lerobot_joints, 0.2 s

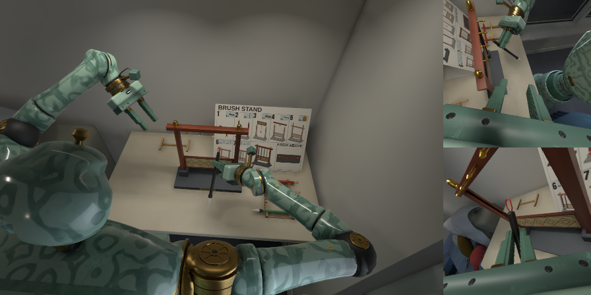R joints 69 80 -76 126 -100 15 21, 505 -218 212, 61 68 -40, 47 -72 -52, 11. L joints 107 20 -69 72 159 -111 -18, 518 5 391, -27 -59 -76, -91 42 -1, 36. Torso joints 256. Base. Camera -23 -257 893, 67 3 -74, 6 -100 2
{"right_j1.pos": 69.1, "right_j2.pos": 80.2, "right_j3.pos": -75.6, "right_j4.pos": 125.7, "right_j5.pos": -99.9, "right_j6.pos": 14.9, "right_j7.pos": 21.5, "right_grip.pos": 10, "left_j1.pos": 107.4, "left_j2.pos": 19.5, "left_j3.pos": -69.3, "left_j4.pos": 71.8, "left_j5.pos": 159.1, "left_j6.pos": -111.2, "left_j7.pos": -18.2, "left_grip.pos": 33, "t1.pos": 255.6, "forward.pos": 0.0, "left.pos": 0.0, "turn_left.pos": 0.0}

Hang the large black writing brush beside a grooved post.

{"right_j1.pos": 60.7, "right_j2.pos": 76.8, "right_j3.pos": -68.9, "right_j4.pos": 127.7, "right_j5.pos": -126.0, "right_j6.pos": 11.0, "right_j7.pos": 39.6, "right_grip.pos": 0, "left_j1.pos": 107.4, "left_j2.pos": 19.6, "left_j3.pos": -69.3, "left_j4.pos": 71.8, "left_j5.pos": 159.1, "left_j6.pos": -111.2, "left_j7.pos": -18.2, "left_grip.pos": 33, "t1.pos": 255.6, "forward.pos": -0.1, "left.pos": 0.0, "turn_left.pos": 0.0}
